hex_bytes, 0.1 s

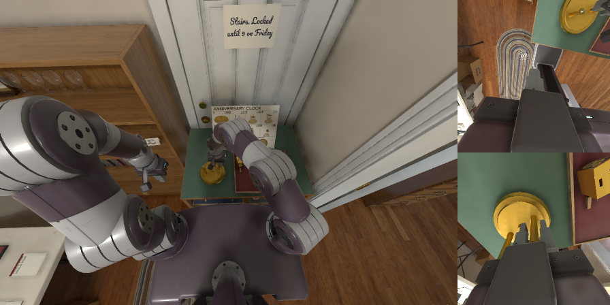R -75 817 434, 0 100 1, 99 0 -11, 27. L -278 577 247, 0 100 1, 100 0 4, 0. Base. Camera 901, -1 84 54, 100 1 0

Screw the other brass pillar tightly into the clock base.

8027F87FF81380556BB74800800800800800800FFF800800800
